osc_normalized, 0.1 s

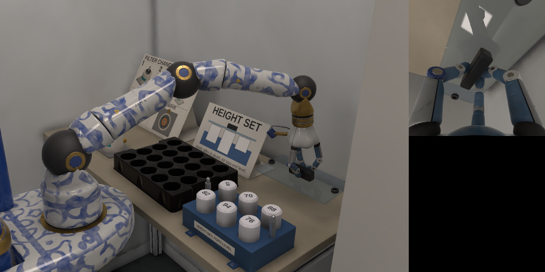R 654 -262 99, 11 -6 -99, 99 -5 11, 15, tips 0 -22 146, 7 10 141, -7 10 141. Base. Camera -319 -881 673, 63 68 -39, 74 -68 2

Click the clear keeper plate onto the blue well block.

[-0.101, -0.002, 0.079, 0.000, 0.000, 0.000, 1.00, 0.000, 0.000, 0.000, 0.000, 0.000, 0.000, 0.000, 0.000, 0.000, 0.000, 0.000, 0.000]
